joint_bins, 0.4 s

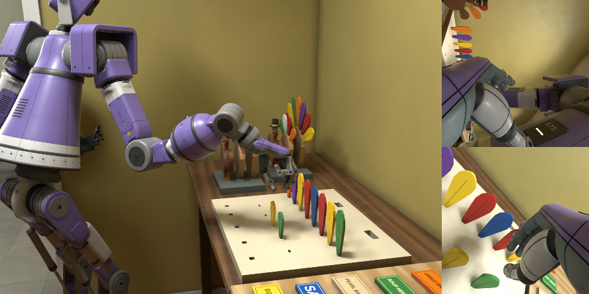R joints 15 25 84 96 23 -76 -38, 134 -725 164, -10 -27 -96, 72 -68 12, 19, tips 15 30 124, 24 64 125, 6 64 125, -10 40 66. L joints -13 22 -18 106 134 -88 5, 104 34 236, -57 -44 70, -57 82 5, 96, tips 15 12 123, 21 -106 124, 4 -106 125, -13 -107 122. Torso joints 481. Base. Camera -870 -1258 583, 78 56 -27, 58 -82 -3

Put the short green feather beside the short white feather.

124 129 137 101 142 144 114 50 128 128 128 128 128 128 128 128 128 128 128 128 128 128 128 128 128 128 128 255 128 128 128 128 128 128 128 128 128 128 128 128 128 128 128 128
